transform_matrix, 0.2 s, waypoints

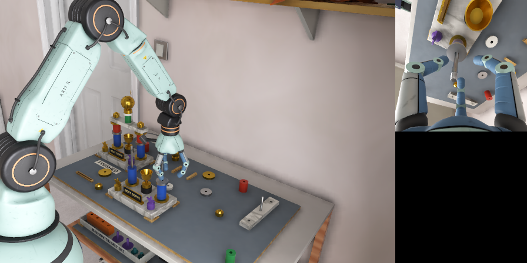R 415 -71 145, 0 0 -100, 100 -2 0, 55, tips 0 -36 146, 31 18 147, -31 18 147. Base. Camera -351 -727 754, 74 53 -41, 60 -80 6
matrix: 0.016 1.000 0.002 0.415 1.000 -0.016 0.001 -0.071 0.001 0.002 -1.000 0.145; gripper: 0.055; thumb: 0.000 -0.036 0.146; index: 0.031 0.018 0.147; middle: -0.031 0.018 0.147
base: 0.000 0.000 0.000

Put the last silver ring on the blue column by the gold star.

matrix: 0.016 1.000 0.000 0.461 1.000 -0.016 0.001 -0.098 0.001 0.000 -1.000 0.137; gripper: 0.056; thumb: 0.000 -0.035 0.146; middle: -0.031 0.017 0.147
